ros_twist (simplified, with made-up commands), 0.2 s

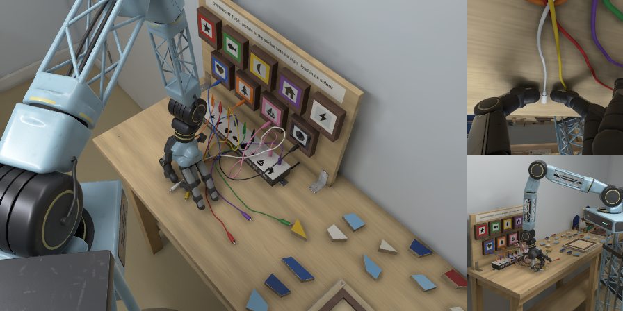R 463 -189 7, -29 19 -94, -72 -69 8, 17, tips 0 -21 158, 30 125 157, 0 19 160, -30 125 157. Base. Camera -302 -284 1156, 60 -6 -80, -10 -99 0

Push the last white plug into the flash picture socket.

twist: {linear: {x: 0.000, y: 0.000, z: -0.005}, angular: {x: 0.00, y: 0.00, z: 0.00}}
gripper: {position: 0.008}
thumb: {thumb_x: 0.000, thumb_y: 0.011, thumb_z: -0.001}
index: {index_x: 0.000, index_y: 0.000, index_z: 0.000}
middle: {middle_x: 0.000, middle_y: -0.018, middle_z: 0.000}
ring: {ring_x: 0.000, ring_y: 0.000, ring_z: 0.000}
cmd_vel: {linear: {x: 0.000, y: 0.000}, angular: {z: 0.00}}
